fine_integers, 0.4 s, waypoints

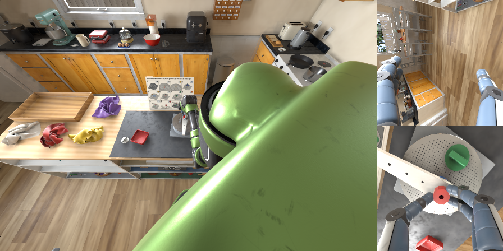R 463 -538 143, 0 0 -100, -93 37 0, 22, tips 0 -19 145, 12 19 146, -12 20 146. L 407 408 266, 71 41 -57, -49 -28 -82, 126, tips 0 75 145, 12 -74 147, -12 -74 147. Base. Head -54 56. Camera 74 -58 922, 33 -45 -83, -81 -59 0
46327,-53841,14304,17679,-25943,-22,2165,0,-1927,14496,1152,1914,14641,-1151,1982,14635,40748,40772,26627,-19383,11196,-5847,12610,0,7519,14543,1152,-7407,14654,-1151,-7407,14654,0,0,0,-9383,9738

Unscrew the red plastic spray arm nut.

46294,-53676,14286,26861,-16292,-36,644,0,-1408,14324,1151,1456,14496,-1151,1440,14532,40738,40774,26631,-19382,11195,-5846,12610,0,7519,14542,1151,-7410,14652,-1152,-7410,14652,2,2,-1,-9373,9737
